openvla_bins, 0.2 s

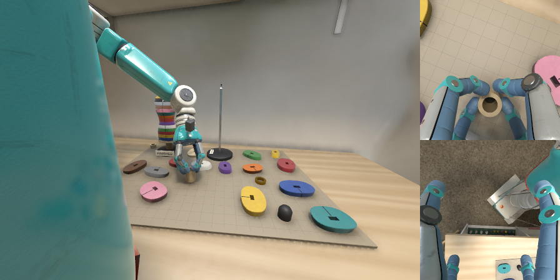R 319 -125 -192, -12 99 -2, -63 -6 77, 126, tips 0 -73 123, 72 0 123, 0 72 123, -72 0 123. L -55 85 404, 13 98 -16, -50 -7 -86, 26, tips 0 14 118, 10 0 116, 0 -26 122, -25 0 122. Base. Head 56 18. Camera 261, 0 -95 -31

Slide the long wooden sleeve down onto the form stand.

128 128 128 128 128 128 255 128 128 128 128 128 128 128 128 128 128 128 128 129 108 125 128 125 127 76 128 128 128 128 128 128 128 128 128 128 128 128 128 128 128 128 128
